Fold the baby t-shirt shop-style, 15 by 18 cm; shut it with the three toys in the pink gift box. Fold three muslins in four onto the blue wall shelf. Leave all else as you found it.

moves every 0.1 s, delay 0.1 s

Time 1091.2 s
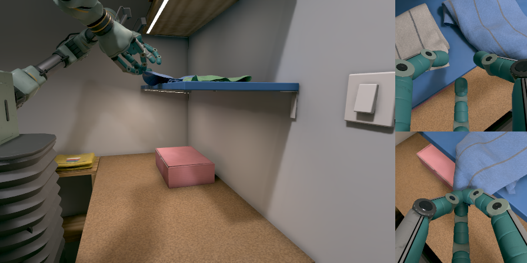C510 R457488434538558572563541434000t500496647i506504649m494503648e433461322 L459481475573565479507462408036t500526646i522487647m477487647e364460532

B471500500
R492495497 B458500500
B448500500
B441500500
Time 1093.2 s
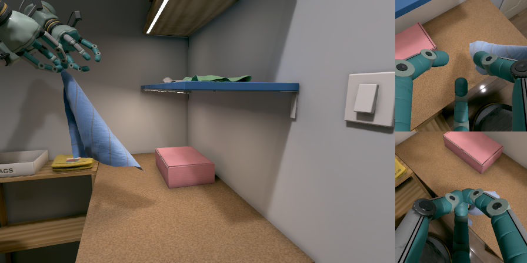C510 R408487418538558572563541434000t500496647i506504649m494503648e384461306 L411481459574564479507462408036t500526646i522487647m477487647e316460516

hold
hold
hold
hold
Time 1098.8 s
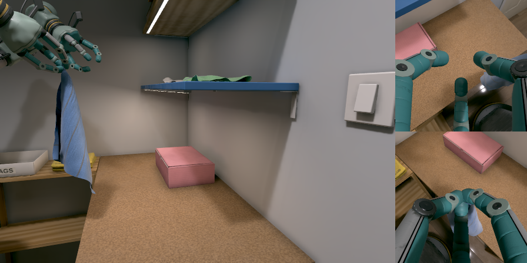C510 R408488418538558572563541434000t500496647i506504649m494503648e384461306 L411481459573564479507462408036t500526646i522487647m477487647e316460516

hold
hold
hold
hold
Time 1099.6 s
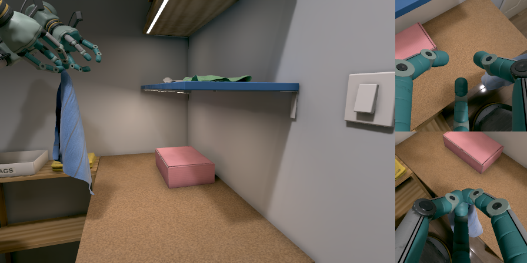C510 R408488418538558572563541434000t500496647i506504649m494503648e384461306 L411481459573565479507462408036t500526646i522487647m477487647e316460516

hold
hold
hold
hold
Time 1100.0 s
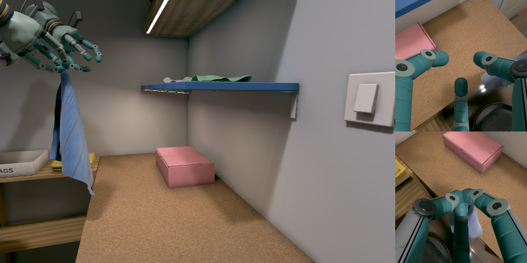C510 R408488418538558572563541434000t500496647i506504649m494503648e384461306 L411481459573565479507462408036t500526646i522487647m477487647e316460516

hold
hold
hold
hold
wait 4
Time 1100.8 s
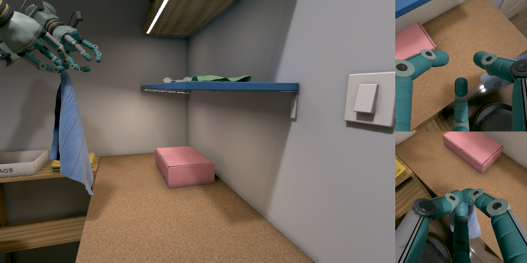C510 R408488418538558572563541434000t500496647i506504649m494503648e384461306 L411481459573565479507462408036t500526646i522487647m477487647e316460516

hold
hold
hold
hold
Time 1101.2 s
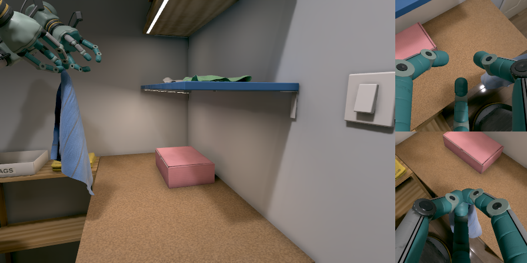C510 R408488418538558572563541434000t500496647i506504649m494503648e384461306 L411481459573565479507462408036t500526646i522487647m477487647e316460516

hold
hold
hold
hold
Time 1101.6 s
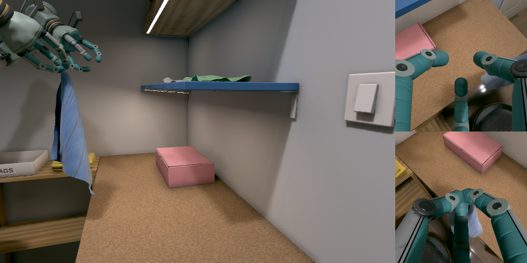C510 R408488418538558572563541434000t500496647i506504649m494503648e384461306 L411481459573565479507462408036t500526646i522487647m477487647e316460516

hold
hold
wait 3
R501498500 L499501499499499500500
R503496501 L498503499498498500500t500501500
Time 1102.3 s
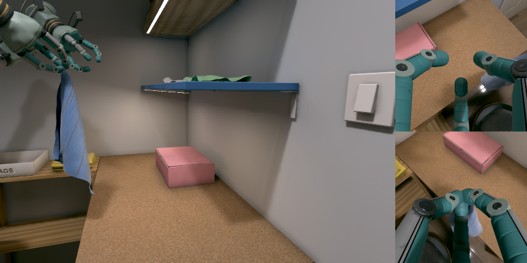C510 R408488418538558572563541434000t500496647i506504649m494503648e384461306 L411481459573565479507462408036t500526646i522487647m477487647e316460516

R507493502 L498508499495496501500
R511490503 L497512499492494501500t500501500i501499500m499499500
R515487504 L497515498490492501500
R517486505 L497517497489491501500t500501500i501499500
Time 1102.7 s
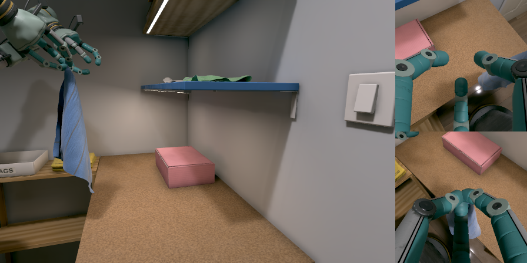C510 R411486419538558572563541434000t500496647i506504649m494503648e385461307 L411484459574564479511457411036t500526646i523487647m477487647e316461517

R517486505 L498519496488490501500
R518486505 L499519495487490501500t500501500i501499500m499500500
R517486505 L499519495487490502500t500501500
R517486504501499499500 L499519495487490502500t500501500
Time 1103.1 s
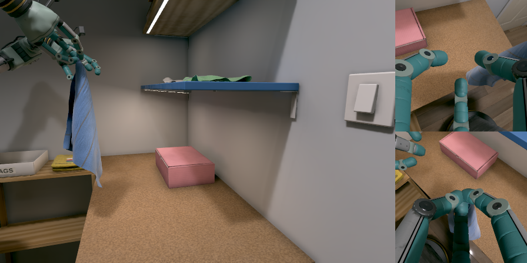C510 R418481421538558572563541434000t500496647i506504649m494503648e386461310 L410491457576562478523444421039t500527646i524486647m476486647e317466520

R516486504 L499519495487490502500i501500500
R516486504 L499519495487490502500t500501500i501500500m499499500
R515487504 L499519494487490502500
R515487503 L500519494486490502500t500501500i501499500m499499500
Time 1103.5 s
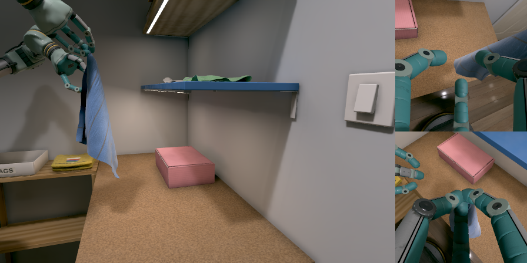C510 R425476423537557573564541435000t500496647i506504649m494503648e388461314 L411499456577560478534432435041t500528646i525486647m476486647e319470521

R514487503 L501519494486490502500t500501500
R514487503 L501519493486490502500t500501500i501499500m499499500e510514502
R514488503 L501519492486490502500e511514501
R514488503 L502519491485490502500t500501500i501500500e512516501
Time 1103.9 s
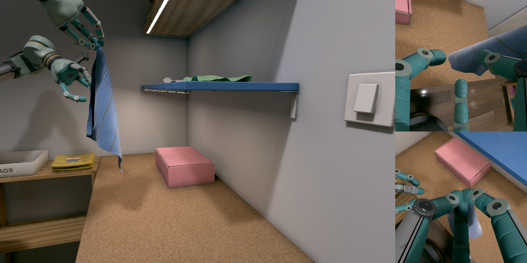C510 R431472424537557573564541435000t500496647i506504649m494503648e389460317 L411506454578558477544423454043t500530646i526485647m475485647e322476523

R513488503 L503519491485490503500m499500500
R513488502 L504519491485490503500t500501500i501500500
R513488503 L504519490485490503500m499500500
R513489503 L504519490484490502500t500501500i501499500
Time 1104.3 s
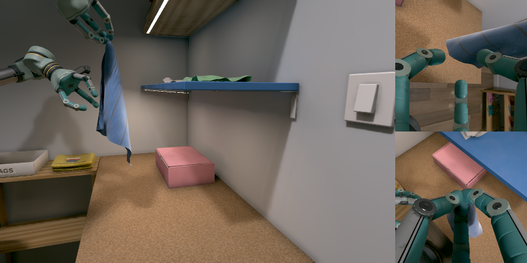C510 R437467426537557573564541435000t500496647i506504649m494503648e390459322 L413514451579556477552418476045t500530646i526485647m474485647e327482523

R512489503 L504520489484490503500
R511489502 L505519489484491503500t500501500m499499500
R510489502 L505517489486491503500
R508491501 L505515491488492502500
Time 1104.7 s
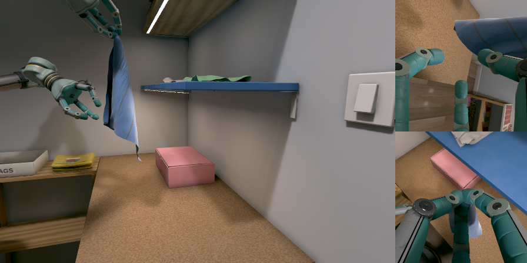C510 R442464427537557573564541435000t500496647i506504649m494503648e391458326 L415522447580554475556417501047t500531647i527484647m473485647e332490522

R505493501 L503510492491494501500
R503495500 L502506495494496501500
L500502497
hold
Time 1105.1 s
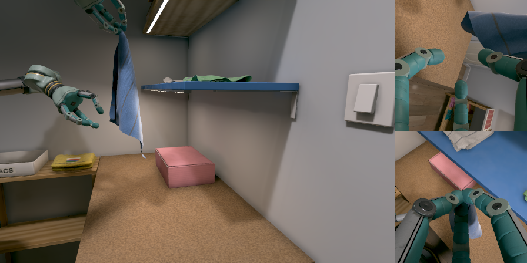C510 R445461428537557573564541435000t500496647i506504649m494503648e391458329 L417527444581553475558420517048t500532647i527484647m472484647e337496520

hold
hold
R499499499
hold
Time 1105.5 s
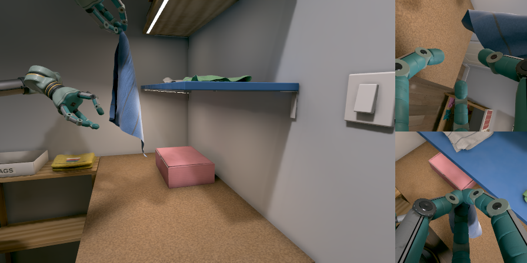C510 R445461428537557573564541435000t500496647i506504649m494503648e391458329 L417527444581553475558420518048t500532647i527484647m472484647e337497520

hold
L499498500499500500500
Le499498500
hold
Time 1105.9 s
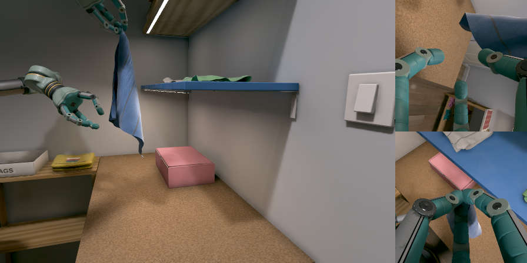C510 R446461428537557573564541435000t500496647i506504649m494503648e391458329 L417527444581553475558420518048t500532647i527484647m472484647e337497520

hold
hold
hold
hold
